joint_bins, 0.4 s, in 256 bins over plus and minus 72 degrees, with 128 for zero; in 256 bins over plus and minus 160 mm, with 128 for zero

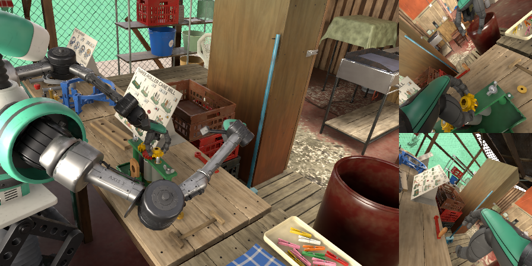R joints 45 59 -27 82 101 -53 -42, 602 -335 252, 31 26 -92, 70 58 40, 48, tips 15 15 124, 23 78 125, 6 78 125, -10 40 66, -21 39 59. L joints 98 6 -100 97 56 -72 86, 443 -148 193, -1 -2 -100, -97 25 0, 37, tips 15 -21 124, 23 -72 125, 7 -74 125, -10 -43 56, -22 -42 51. Torso joints 308. Base. Camera -241 -866 840, 69 53 -49, 65 -76 8

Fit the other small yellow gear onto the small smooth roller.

128 128 128 128 128 128 128 128 128 128 128 128 128 128 128 128 128 128 128 128 128 128 128 128 124 125 123 128 129 127 59 129 128 127 128 127 128 128 128 128 128 128 128 128 128 128 129 128 128 128
